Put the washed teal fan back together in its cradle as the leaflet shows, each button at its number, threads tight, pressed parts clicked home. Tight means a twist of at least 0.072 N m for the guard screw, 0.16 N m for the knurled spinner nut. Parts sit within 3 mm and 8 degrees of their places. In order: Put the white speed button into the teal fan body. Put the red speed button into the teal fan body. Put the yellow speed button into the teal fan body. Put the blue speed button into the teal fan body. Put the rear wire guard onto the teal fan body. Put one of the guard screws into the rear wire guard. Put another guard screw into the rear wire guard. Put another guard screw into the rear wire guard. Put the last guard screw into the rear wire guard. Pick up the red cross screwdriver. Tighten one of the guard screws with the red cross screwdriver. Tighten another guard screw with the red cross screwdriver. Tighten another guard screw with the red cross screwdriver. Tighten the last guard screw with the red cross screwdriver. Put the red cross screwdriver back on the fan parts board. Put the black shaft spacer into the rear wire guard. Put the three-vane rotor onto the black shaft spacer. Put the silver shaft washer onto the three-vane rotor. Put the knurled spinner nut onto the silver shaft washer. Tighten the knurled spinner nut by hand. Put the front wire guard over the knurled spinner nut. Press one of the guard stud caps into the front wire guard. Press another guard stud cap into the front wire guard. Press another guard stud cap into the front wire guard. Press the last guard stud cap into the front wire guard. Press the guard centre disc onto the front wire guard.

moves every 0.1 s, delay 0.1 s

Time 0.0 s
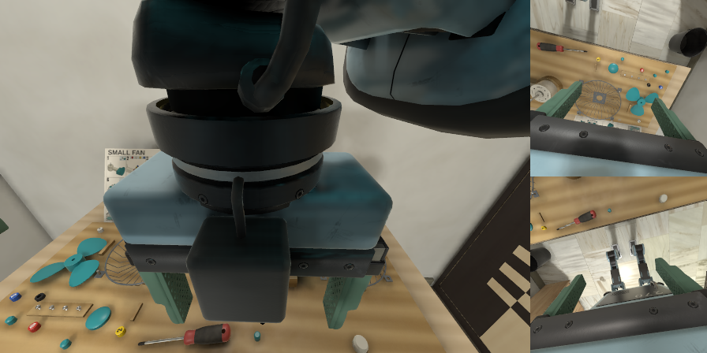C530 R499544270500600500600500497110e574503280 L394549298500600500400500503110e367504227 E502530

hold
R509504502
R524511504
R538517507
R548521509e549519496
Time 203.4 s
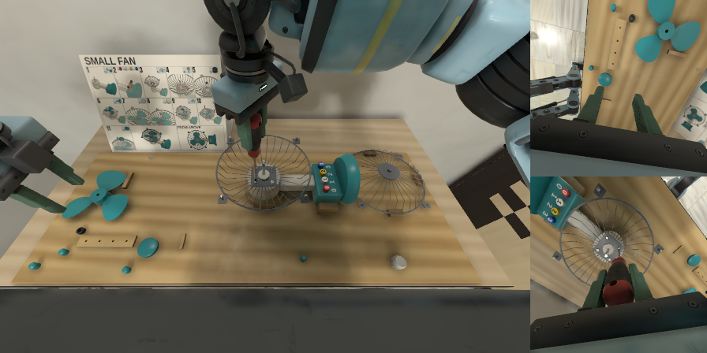C555 R496567319501600499451500413032e569522298 L413575294500600500502500600046e358542245 E500555

R500500501500442500500
R499500501500441500500
R499499501501441500500
R500500500501442500500
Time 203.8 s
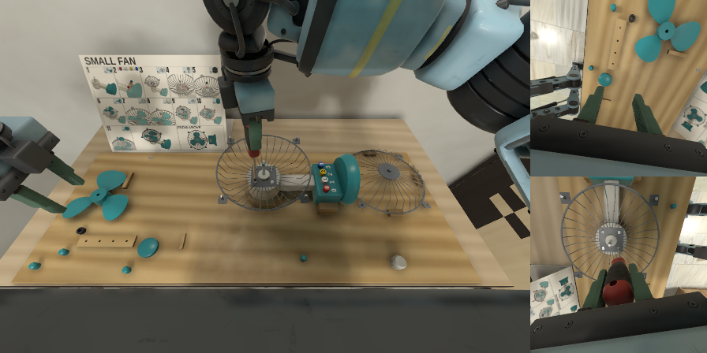C555 R496567319501600500535499407032e568524298 L413575294500600500502500600046e358542245 E500555

R500500499500441500500
R499500500500441500500e500501501
R499500500500441500500
R499500500500441500500
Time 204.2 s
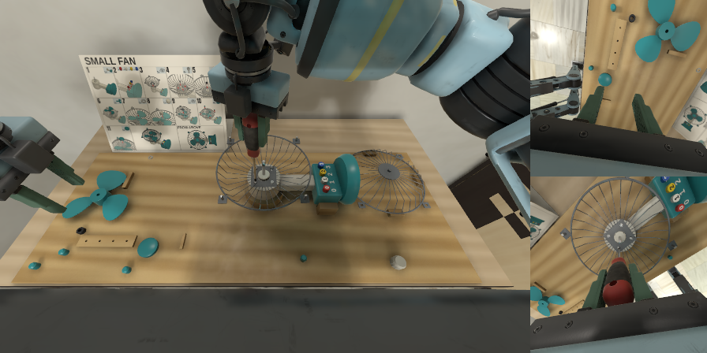C555 R496567319500600501594500467032e568526299 L413575294500600500502500600046e358543245 E500555

R499500499501441500500
R499500499501441500500
R500500500500445500500
R500503500500466500500
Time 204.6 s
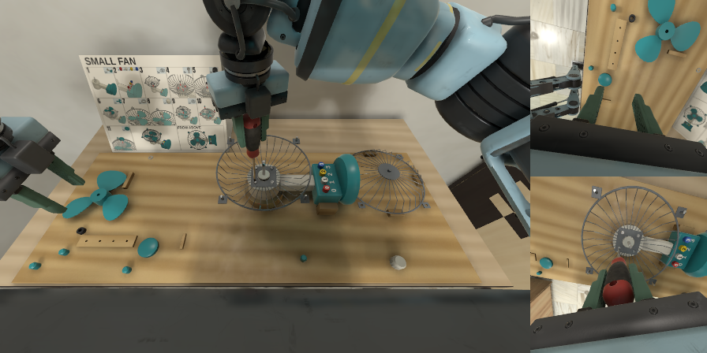C555 R495567319499600501586500551032e568528299 L413575294500600500502500600046e358543245 E500555

R500505500500487500500
R500504500
hold
hold
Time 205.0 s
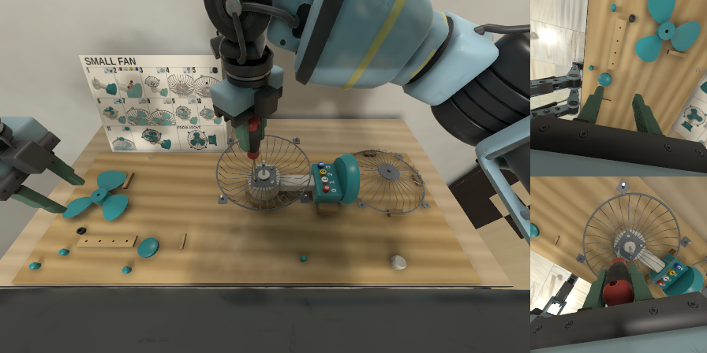C555 R495569319499600501566500575032e568530299 L413575294500600500502500600046e358543245 E500555

R500501500500525500500
R500501500500549500500
R501502500499558500500
R501502500499558500500
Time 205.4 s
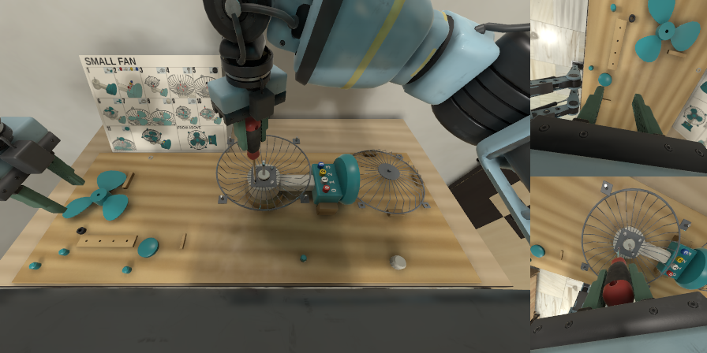C555 R495569319499600501582500557032e568529299 L413575294500600500502500600046e358543245 E500555

R501502500499559500500e502494499
R501502500499559500500
R501502500499559500500
R501502500499559500500
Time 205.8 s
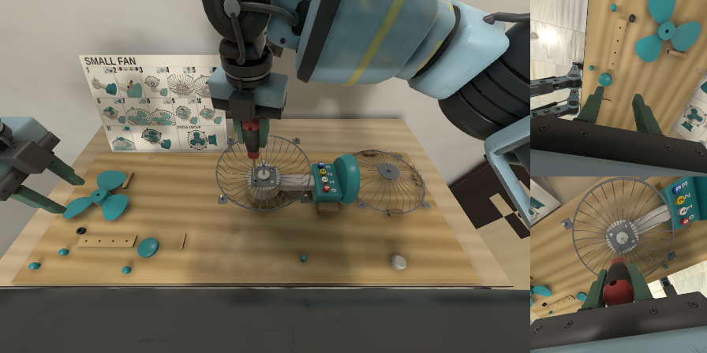C555 R496569319500600501593500464032e569527299 L413575294500600500502500600046e358543245 E500555

R501502500499558500500
R501502499499559500500
R500502499500559500500
R500502499500559500500
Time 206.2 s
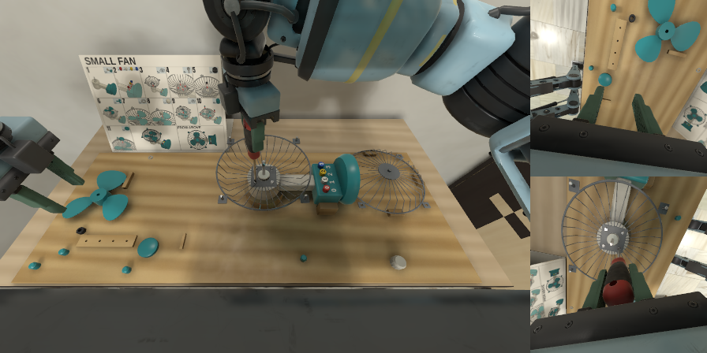C555 R496569319501600500532500405032e569526299 L413575294500600500502500600046e358543245 E500555

R500502499499559500500
R500502500499559500500e503493498
R500502499499559500500
R500503499500557500500
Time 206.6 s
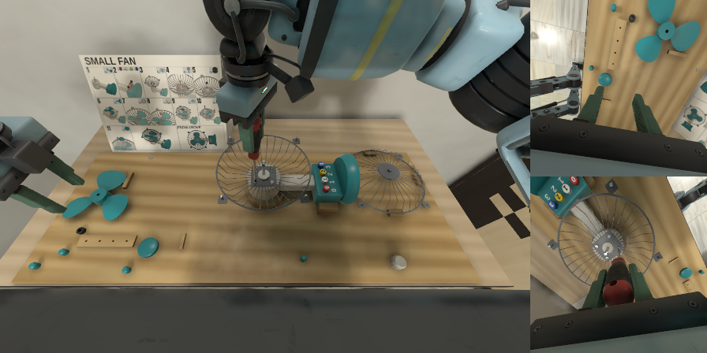C555 R496569319501600499448500414032e569523298 L413575294500600500502500600046e358543245 E500555

R500500500500495500500
hold
hold
hold
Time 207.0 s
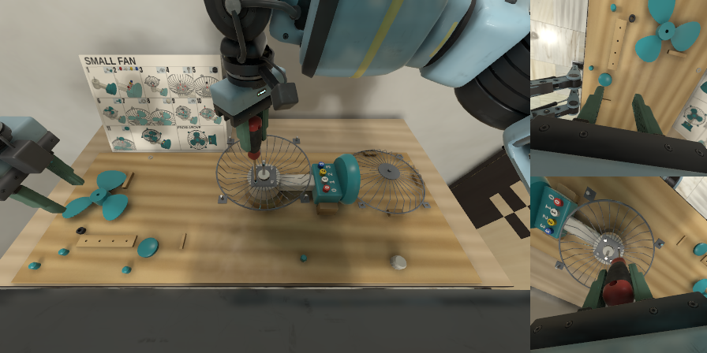C555 R496569319500600499432500426032e569522298 L413575294500600500502500600046e358542245 E500555

hold
R500501500500509500500
R500502500500519500500
R500502500500523500500
